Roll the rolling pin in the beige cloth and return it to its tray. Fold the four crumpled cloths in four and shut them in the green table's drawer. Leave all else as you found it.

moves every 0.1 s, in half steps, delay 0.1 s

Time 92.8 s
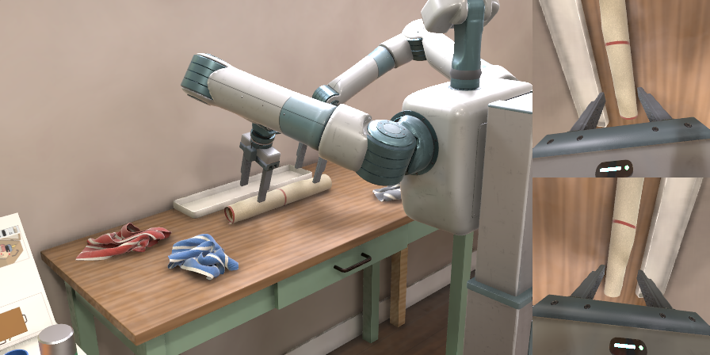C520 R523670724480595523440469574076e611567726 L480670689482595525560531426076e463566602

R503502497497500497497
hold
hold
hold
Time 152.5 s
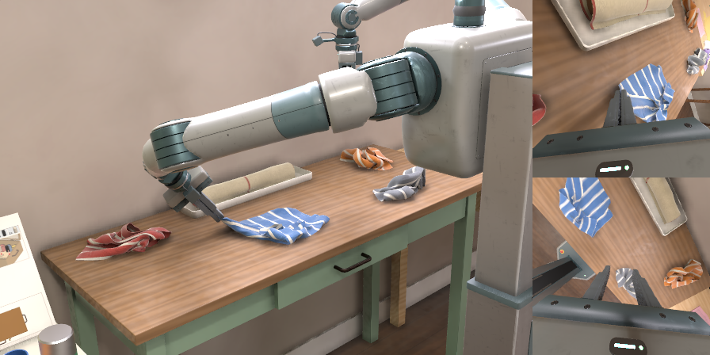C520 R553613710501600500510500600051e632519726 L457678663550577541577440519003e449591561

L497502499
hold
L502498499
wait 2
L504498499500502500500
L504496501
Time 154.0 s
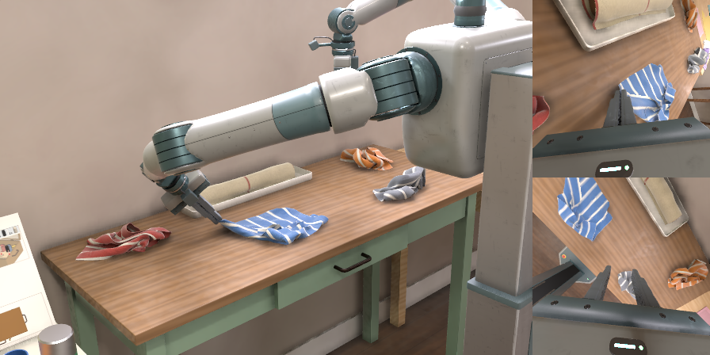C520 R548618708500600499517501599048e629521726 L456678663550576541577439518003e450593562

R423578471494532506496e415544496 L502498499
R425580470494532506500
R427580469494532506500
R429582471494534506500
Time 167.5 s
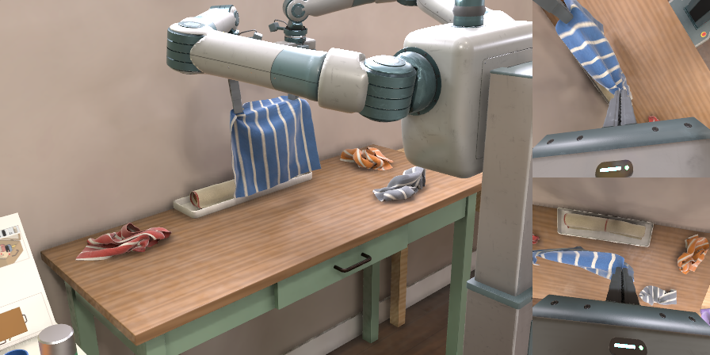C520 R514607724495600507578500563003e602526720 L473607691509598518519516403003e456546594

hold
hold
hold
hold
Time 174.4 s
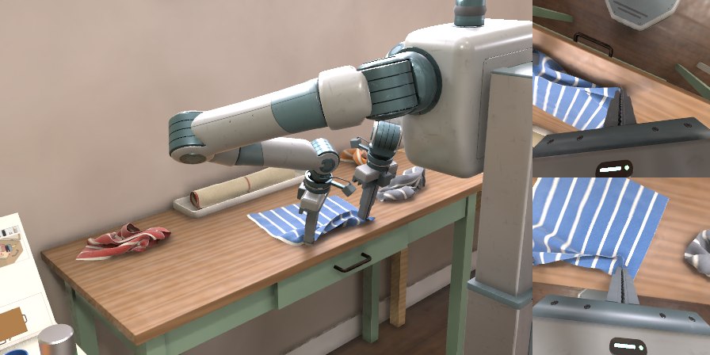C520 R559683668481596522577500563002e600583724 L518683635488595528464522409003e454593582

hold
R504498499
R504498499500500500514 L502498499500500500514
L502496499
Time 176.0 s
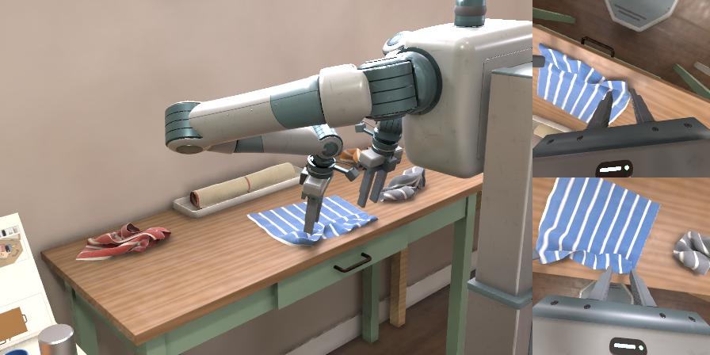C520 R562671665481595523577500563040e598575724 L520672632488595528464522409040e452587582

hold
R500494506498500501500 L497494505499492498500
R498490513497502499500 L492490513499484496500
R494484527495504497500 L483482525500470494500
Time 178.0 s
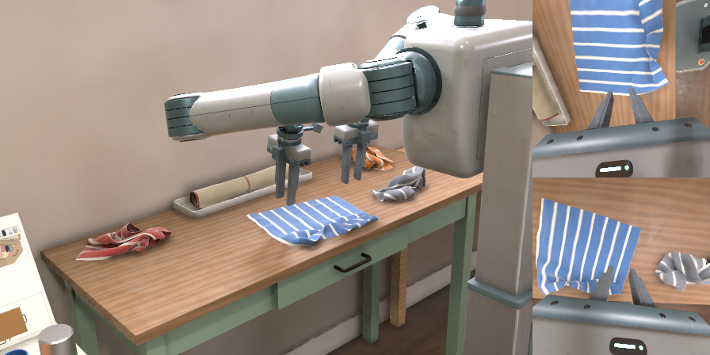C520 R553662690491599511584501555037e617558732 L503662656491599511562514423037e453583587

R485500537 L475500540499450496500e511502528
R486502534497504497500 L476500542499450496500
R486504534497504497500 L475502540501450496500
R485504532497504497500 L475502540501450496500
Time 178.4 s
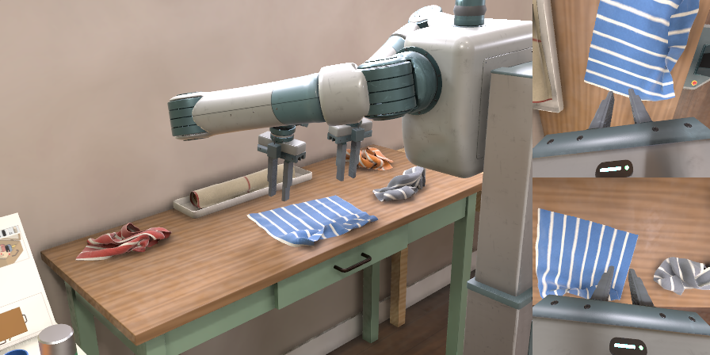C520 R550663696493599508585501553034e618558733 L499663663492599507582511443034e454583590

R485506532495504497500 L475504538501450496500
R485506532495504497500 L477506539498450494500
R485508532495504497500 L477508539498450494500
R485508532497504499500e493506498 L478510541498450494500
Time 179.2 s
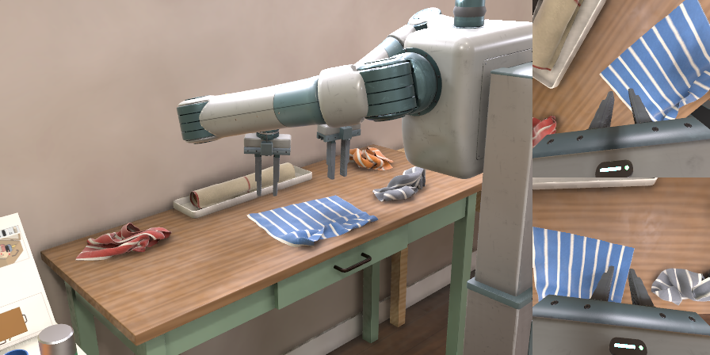C520 R545665707497600504588501548034e617559732 L491665676495600502600505496034e458587598

R484516528497504497500 L478516541499450496500
R484516528495504497500 L477518539499450496500
R484518528495504497497 L479518538499452496497
R487516523 L481516533501458496500
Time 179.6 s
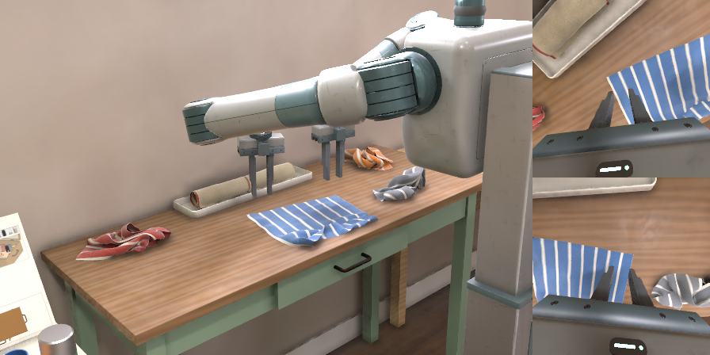C520 R542668712499600502589500546034e616562732 L487668683498600500597502524034e461590602

R489514516 L485514526501468497500
R494508508500502500500 L492510515501480497500
hold
hold
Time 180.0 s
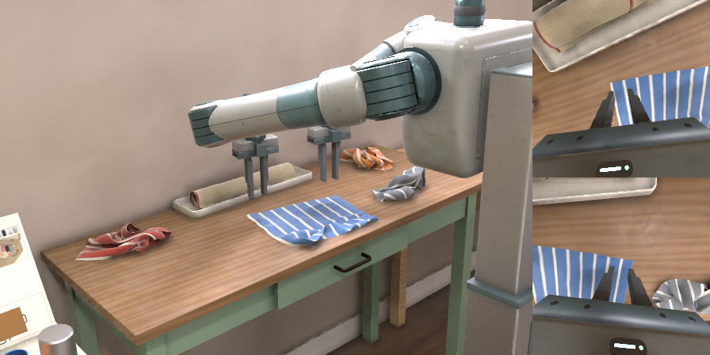C520 R540671715500600500590500545031e614565732 L484671688500600500590500543031e464592605

hold
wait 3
R502508499 L499506498
R502518499 L499518498
R502536499 L501534497
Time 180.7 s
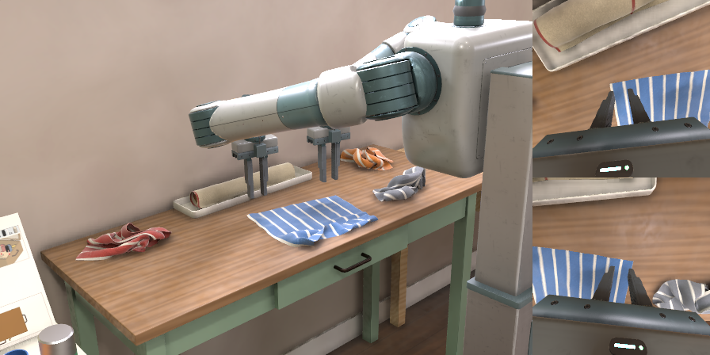C520 R540671715500600500590500544031e614565732 L484671688500600500590500544031e464592606

R502546499e481530494 L501546497
R502556499 L501554497501500502500
R502556499 L501556496e513522508
R503550497 L499550496e513520508
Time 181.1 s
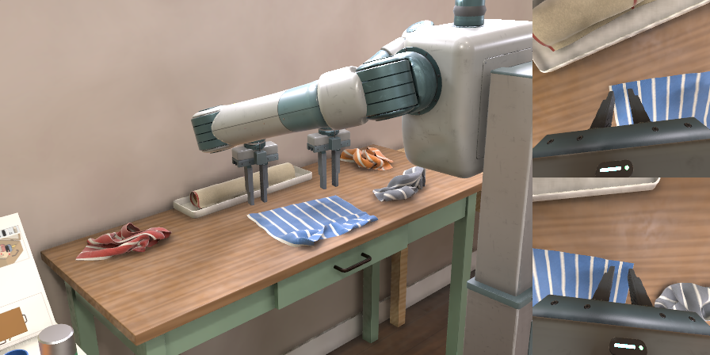C520 R540678716500600500590500544031e613569731 L484678688500600500590500544031e465596606

R503538497 L499538498
R503524497 L501522497
L501510497
hold
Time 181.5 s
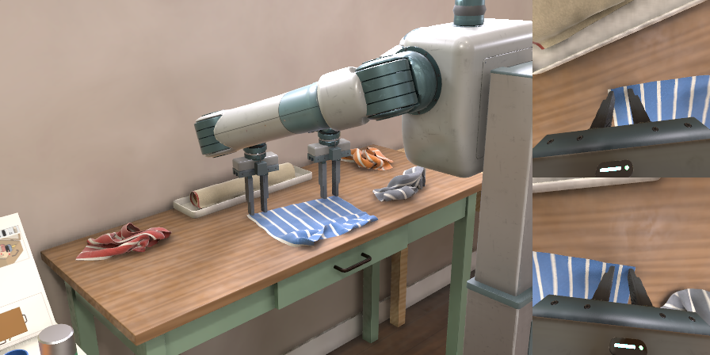C520 R540685716500600500590500544031e612573730 L484685688500600500590500544031e467599606

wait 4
R499496498
hold
hold
R501500497 L501500497
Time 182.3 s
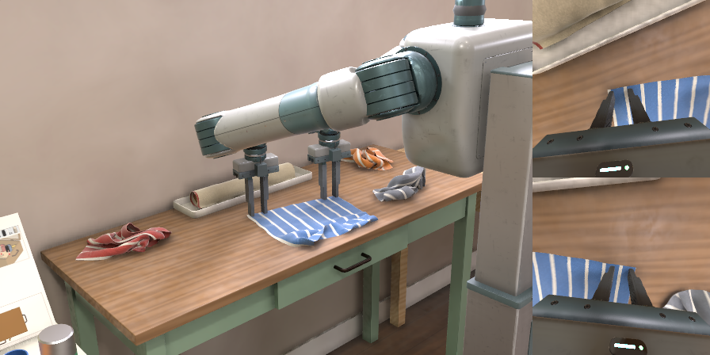C520 R540686716500600500590500544031e611574730 L484686688500600500590500544031e467599606

R501502497 L501502497
R501504497 L501506497
R501506497 L501506497
R499506498500500500494 L502508499500500500494
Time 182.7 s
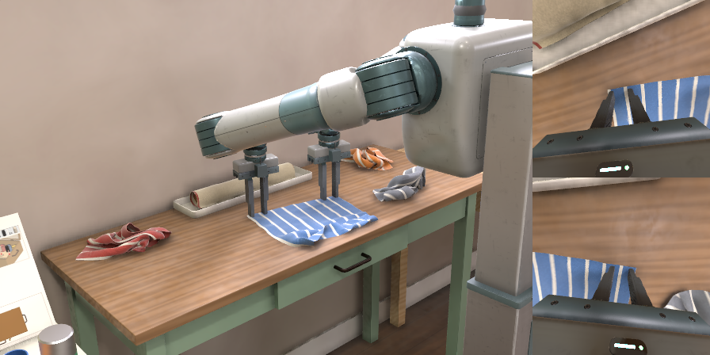C520 R540686715500600500590500544031e611574730 L484686688500600500590500544031e467599606

R499506496 L504506501
R497506497500500500493 L506506500500500500493
R494504496 L509506501
R494504496500500500494 L509506501500500500494
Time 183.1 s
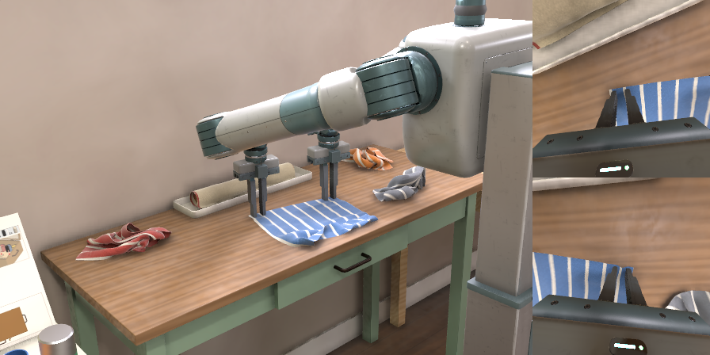C520 R540687715500600500590500544019e611575730 L484687688499600500590500544019e467600606

R492504496 L509506503
R494504496500500500495 L509506501500500500495
R494504494 L509506501
R494504494500500500495 L509506501500500500495
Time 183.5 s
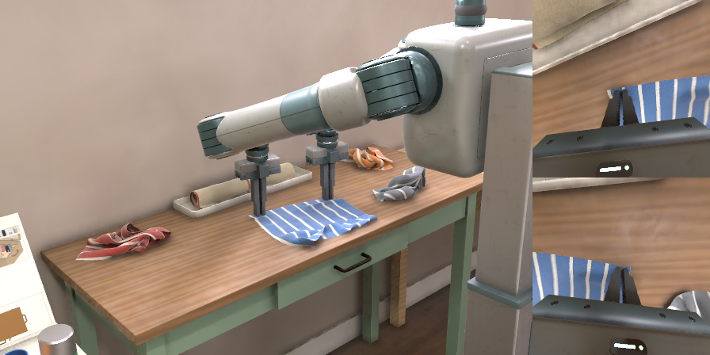C520 R538687715500600500590500544006e610575730 L485687689499600500590501544007e468600607

R494504494 L511504501
R494504496
hold
hold
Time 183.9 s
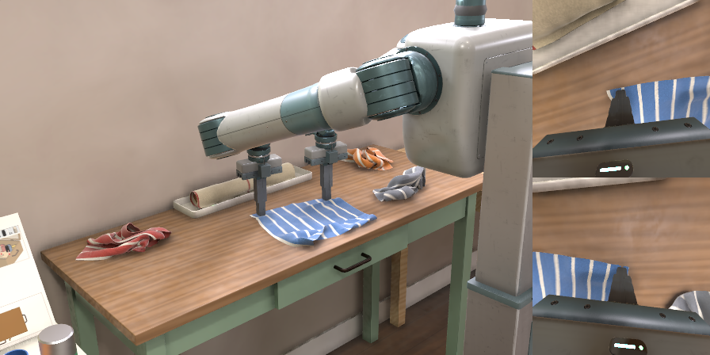C520 R537687714500600500590500544000e609575729 L486687689499600500590501544000e468600608

L504506499
hold
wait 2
R501494497 L503496497
R501488497500500500517 L503490497499500498517
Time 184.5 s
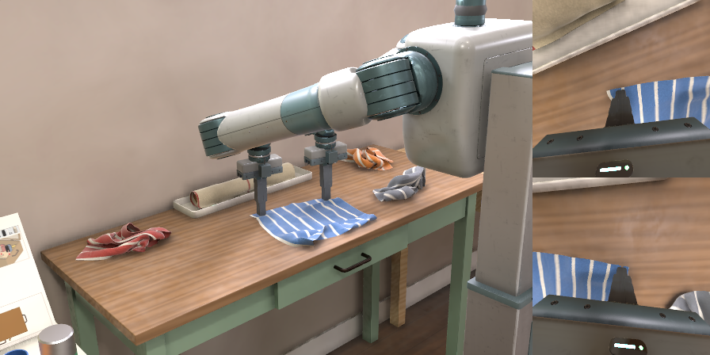C520 R537687714500600500590500544000e608575729 L486687689499600500590501544000e468600608

R499484498 L501486497
R499486498500500500518 L501486497500500500521
hold
R501494496500500500517 L504494499500500500517
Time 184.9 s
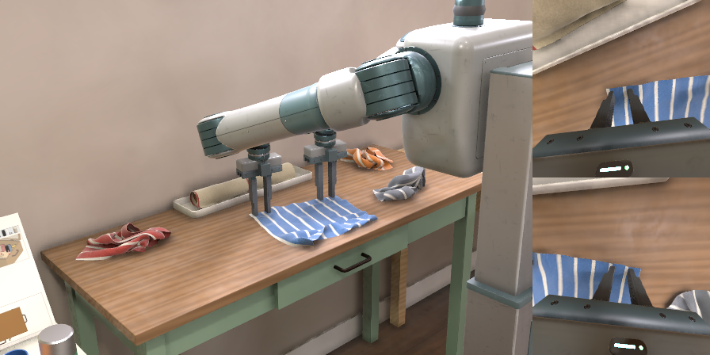C520 R537685714500600500590500544033e609574729 L486686689500600500590500544033e468599608

L504496499
hold
R499498498
L502498499
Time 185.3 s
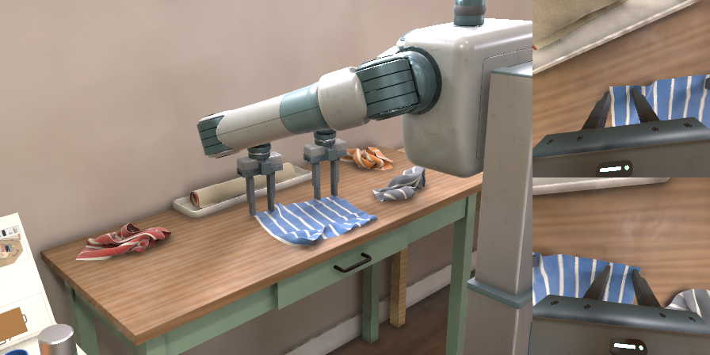C520 R537685714500600500590500544050e609574729 L487685689500600500590500544050e468599608

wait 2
L509498503
R504498499 L518498509
R504500501 L523498511
R506502500 L520498510
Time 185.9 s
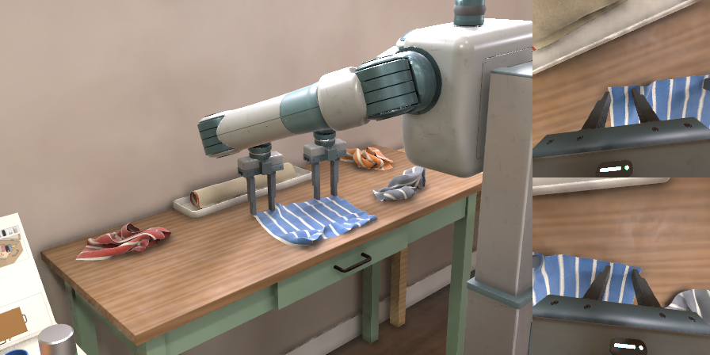C520 R537685714500600500590500544050e609574729 L488685690500600500590500544050e468599609

R504506501 L515502506
R504508499 L507506502
R501508497
R501504497
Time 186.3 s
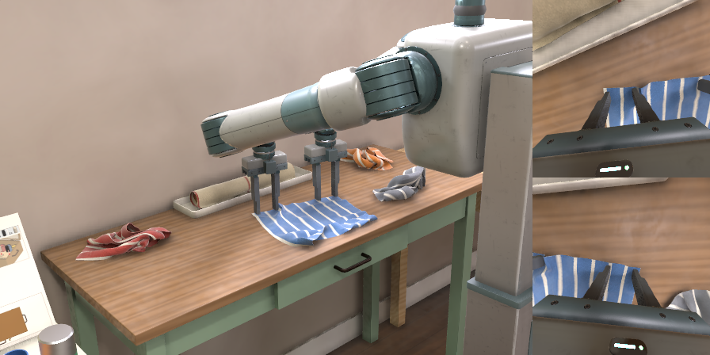C520 R537686714500600500590500544050e609574729 L490686691500600500590500544050e470600610

hold
hold
L501500497
R501500497 L501502497
R501504497 L501506497
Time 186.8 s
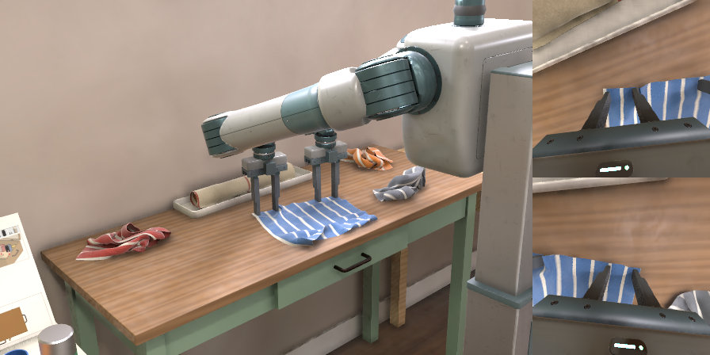C520 R538686714500600500590500544050e609575729 L490686691500600500590500544050e470600610

R501506497 L501508497
R501508497 L501508497
R501508497 L501510497
hold
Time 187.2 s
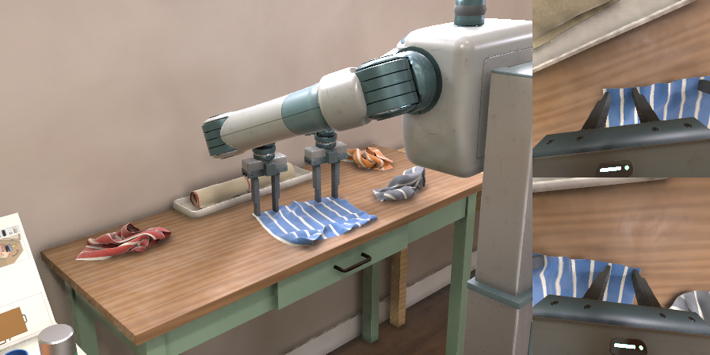C520 R538687714500600500590500544050e609575729 L490687691500600500590500544050e470601610

R501506497 L501508497
R501506497500500500492 L501506497500500500492
R499506498
hold
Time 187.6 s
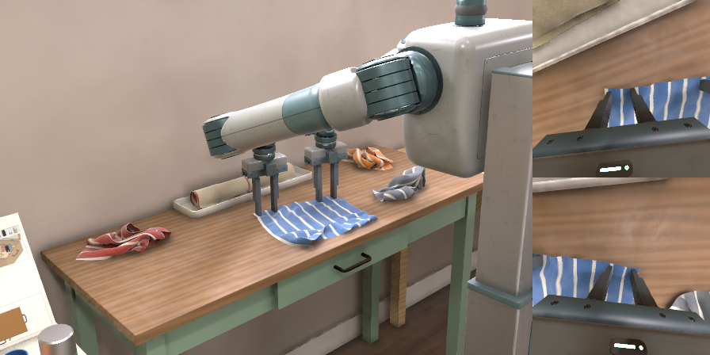C520 R537687714500600500590500544042e609576729 L490687691500600500590500544042e470601611

L502506499
R501504497500500500493 L502506499500500500493
hold
R501504497500500500493 L501506497500500500493
R499504498 L504504499
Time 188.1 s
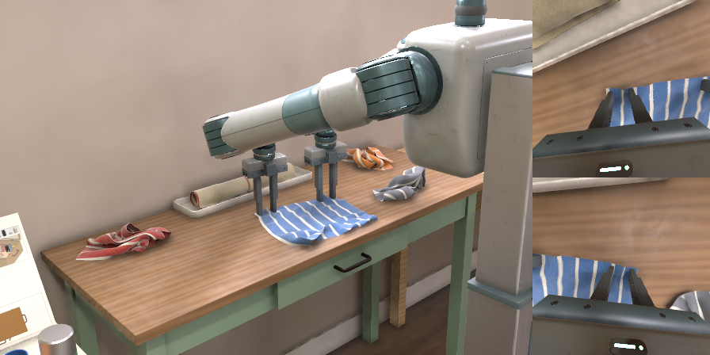C520 R537687714500600500590500544035e609576729 L490687692500600500590500544036e471601611

R499504498500500500492 L503504497500500500492
L504506499
R501506497500500500493 L503506497500500500493
hold
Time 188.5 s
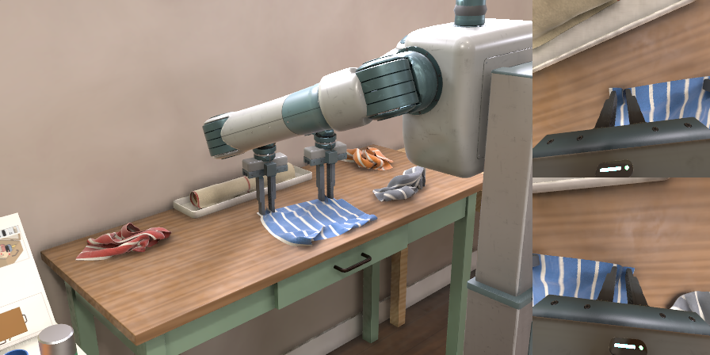C520 R537687714500600500590500544021e609576729 L490687692500600500590500544021e471601611

R501504497499500498494 L501506497500500500494
hold
R504506499499500498500 L499506496
L499506498
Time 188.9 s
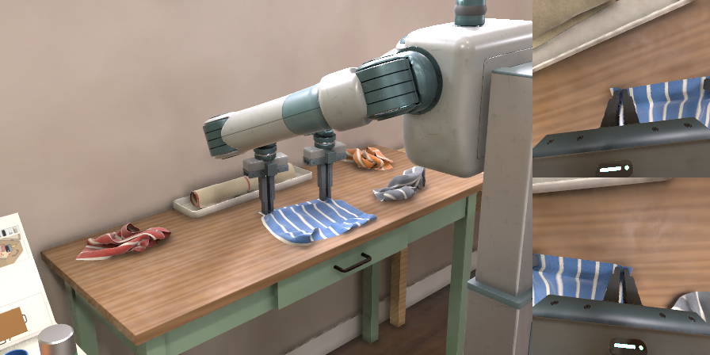C520 R536687714500600500590500544008e608576729 L491687692500600501590500544009e471601611

R502506499
hold
hold
R504506499
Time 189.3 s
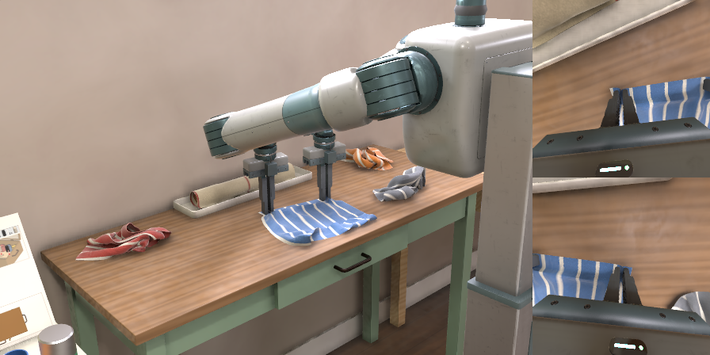C520 R536687714500600500590500544008e608576729 L491687692500600500590500544008e471601611

hold
hold
hold
hold
hold
hold
hold
hold
hold
hold
hold
R504504499
hold
R504506499
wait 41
R503488497 L502488493498498501500
R500466494500498500500 L503468489
R498434492500496500495 L501434485498496501495
R497404490500494500500 L499404479501496502500
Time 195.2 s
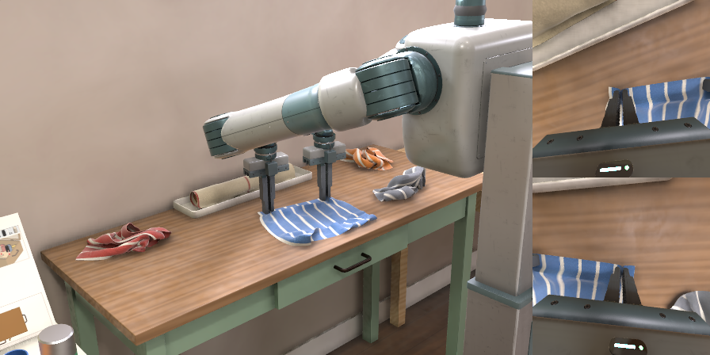C520 R536686714500600500590500545007e608575729 L491686692500600500589500545007e471601611

R497388490e506434506 L499384479501494502500
R498382492499494498500e506428504 L498382480499494503500e474440492
R497382497500494500500e505428503 L496382487499492503500e479434499
R494384502502492499500 L495382491501492502500
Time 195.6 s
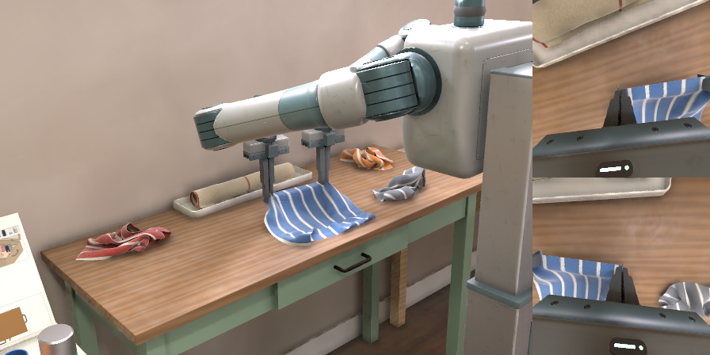C520 R535670712499600500588501547002e610565730 L492670689500600501588500547003e466594608

R494386506502492499500 L492384496501490502500
R489386510504490501500 L491384499503490501500
R481384513504490501500 L486384502503490503500
R476386516504490501500e492442490 L482386504503490503500
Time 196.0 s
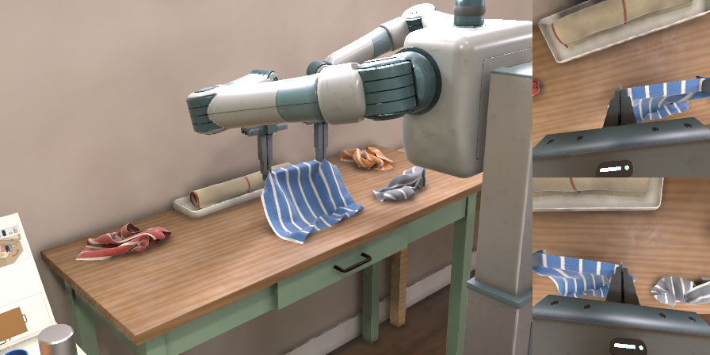C520 R533652713499600501586501551002e612554730 L491652689499600501586500551003e463583608

R470386523504490501500e489440487 L479386507503490503500
R466388526505490503500 L474386511503490503500
R461388530505490503500 L471388514503490503500
R459390535505490503500 L469390514503490503500
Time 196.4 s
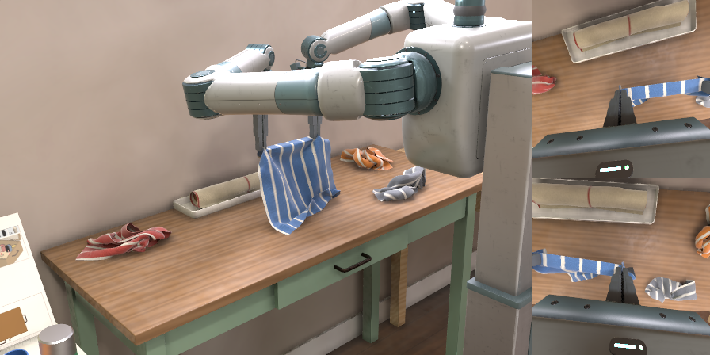C520 R528634716498600503583500556002e611544729 L488634690498600503583500556003e461574608

R456390538505490503500 L466390518503490503500
R454396540505490503500e467460477 L464394518504490505500e509436514
R459408536505490503500e470464478 L466410518503490503500e511442513
R468428530 L471428514503492503500
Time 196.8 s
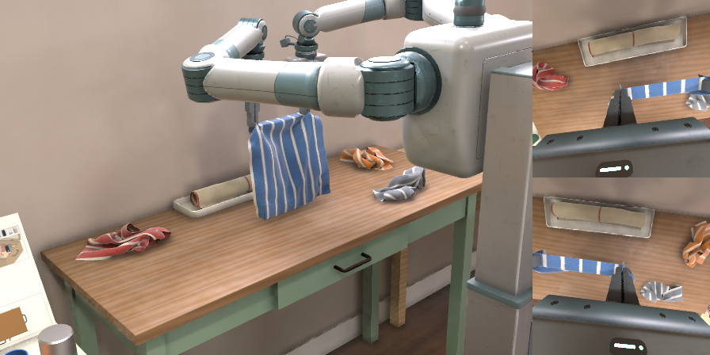C520 R521616722496600505580501560002e608537726 L482616693496600505580500560003e462564609

R481454519 L482456508
L490476503
hold
hold
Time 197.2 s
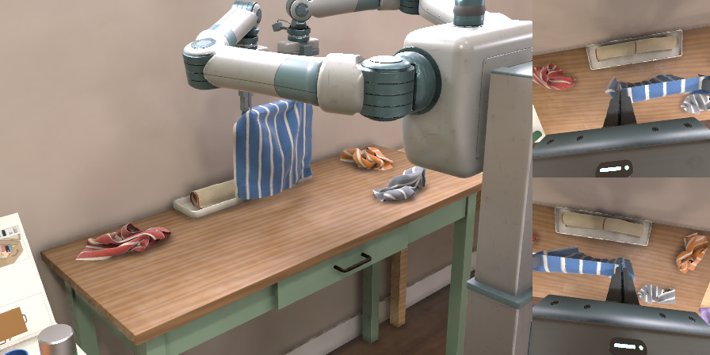C520 R516607726495600506578500563002e605533724 L478607695495600506578500563003e462558610

hold
hold
hold
hold
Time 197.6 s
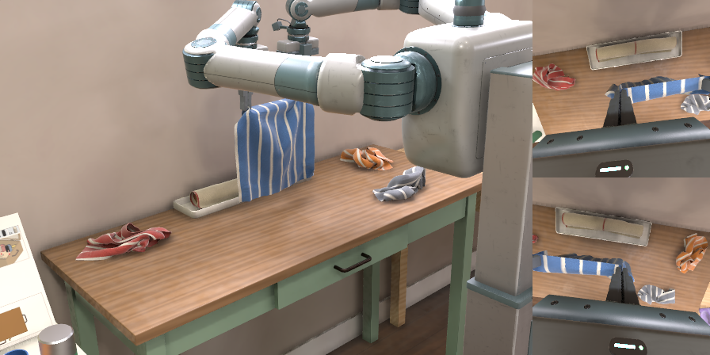C520 R516607726495600506578500563002e605533724 L478607696495600506578500563003e463558610

hold
hold
hold
hold
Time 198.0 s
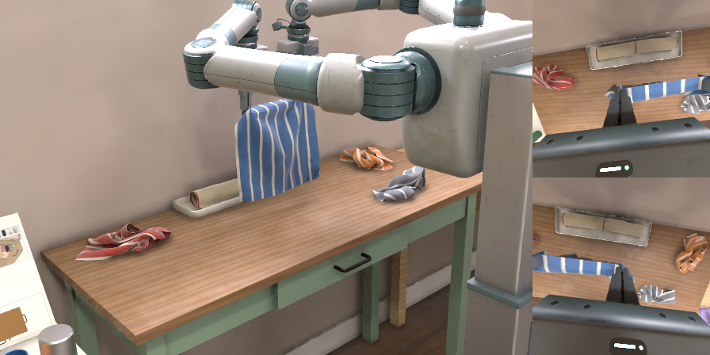C520 R516607726495600506578500563002e605533724 L478607696495600506578500563003e463558610

hold
hold
hold
hold
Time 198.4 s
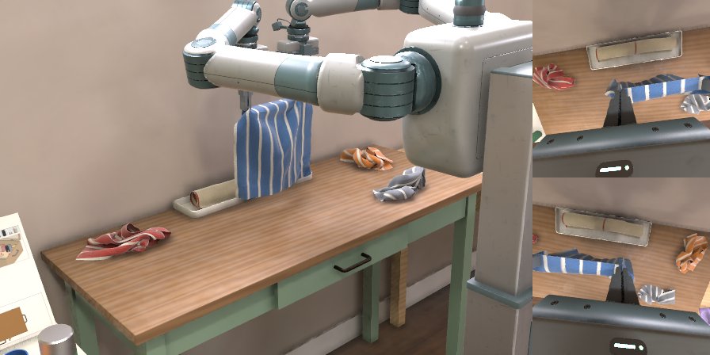C520 R516607726495600506578500563002e605533724 L478607696495600506578500563003e463558610

hold
hold
hold
hold
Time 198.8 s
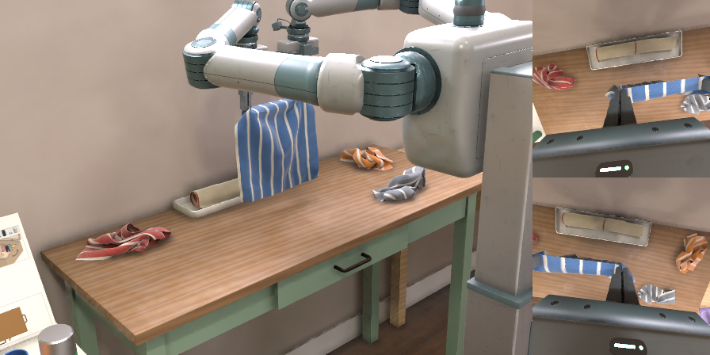C520 R516607726495600506578500563002e605533724 L478607696495600506578500563003e463558610

hold
hold
hold
hold
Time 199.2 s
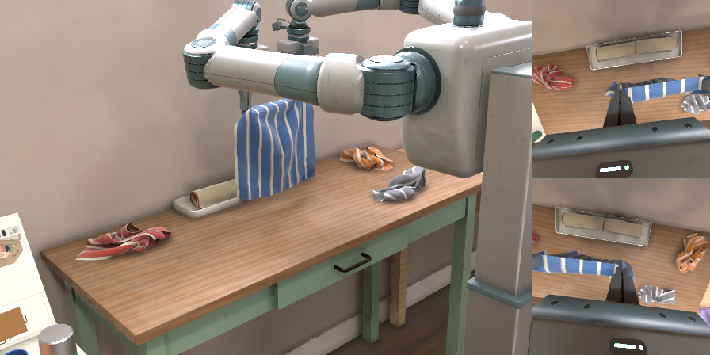C520 R516607726495600506578500563002e605533724 L478607696495600506578500563003e463558610

R505516496502500499500 L504516492
R508534491 L507534489
R511560484 L514560485501500502500
R515578474503498501500 L520576479
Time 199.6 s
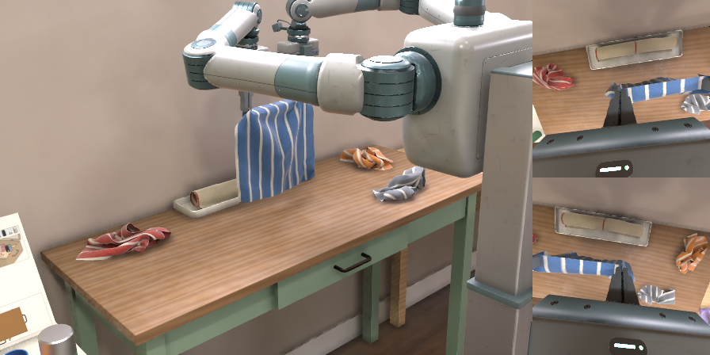C520 R516608726495600506578500563002e605534724 L479609695495600506578500563003e462559610

R521588468e502538512 L529586472
R525588462 L533586466
R532584456500500500500 L537584458
R537580452 L539580453
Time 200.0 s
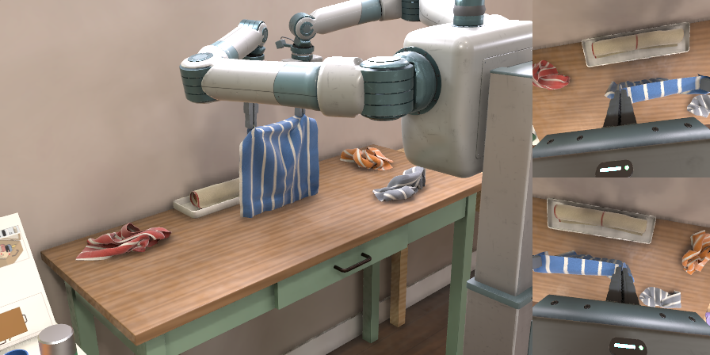C520 R519622722494600508577500563002e607539726 L482621692494600507578501563003e460566607

R541578446 L542578448
R545576445 L543576446
R547572445e509532510 L543574444e491544471
R547572445e507532508 L545574443
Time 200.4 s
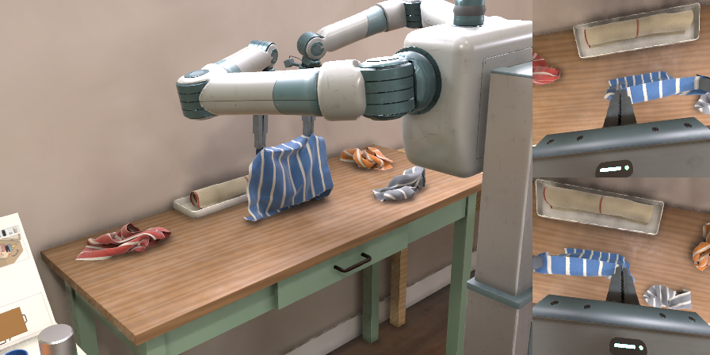C520 R525635714494600508577499563002e609544728 L488634684494600507578501563003e458575602

R547572445e504534507 L545572443
R546574443e502536506 L546574443
R546574443 L546574443
R546572441 L548572440
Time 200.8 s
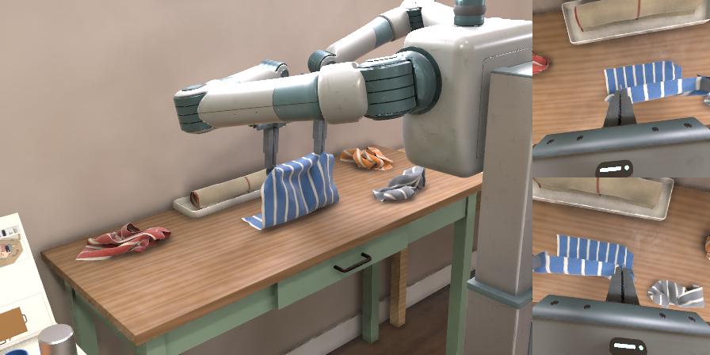C520 R532647706494600508577499563002e610549729 L495647675494600507578501563003e457582597

R550566440 L547566438
R551560437 L551558437
R554548434 L552548434
R555538431 L555538431
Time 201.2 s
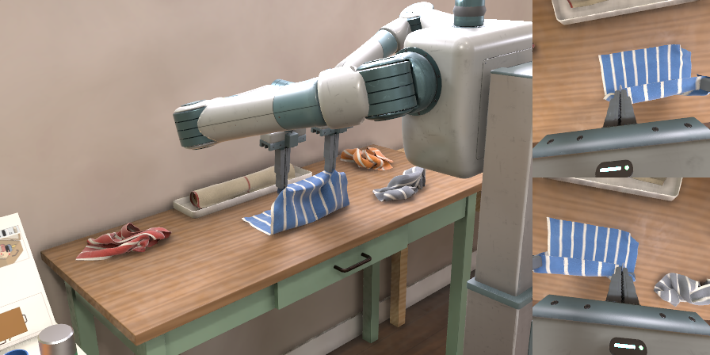C520 R540658696494600508577500563002e610555730 L503658666494600507578500563003e457590593

R558528426e496522499 L558530426e500526481
R560522426e493522498 L560524426
R555516431e491516497 L554516434
R545508445 L543508446
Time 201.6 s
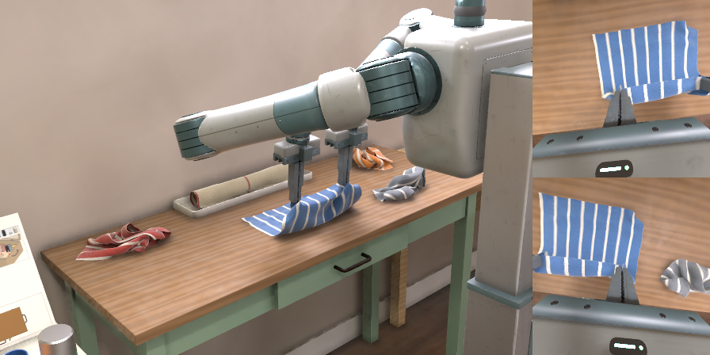C520 R549664685494600508577500563002e610560730 L512664655494600507578500563003e457595590

R529504465 L529504465
hold
L506500494
hold
